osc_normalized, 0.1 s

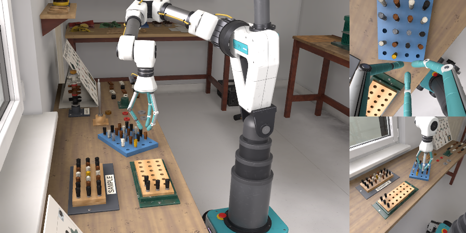R 397 -149 99, 1 1 -100, -100 2 -1, 21, tips 0 -17 199, 15 8 199, -15 8 200. Base. Camera 690 1234 700, -26 -89 -37, -96 27 2

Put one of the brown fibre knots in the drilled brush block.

[-0.009, -0.079, -0.039, -0.004, -0.012, -0.046, 0.76, 0.000, 0.000, 0.000, 0.000, 0.000, 0.000, 0.000, 0.000, 0.000, 0.000, 0.000, 0.000]
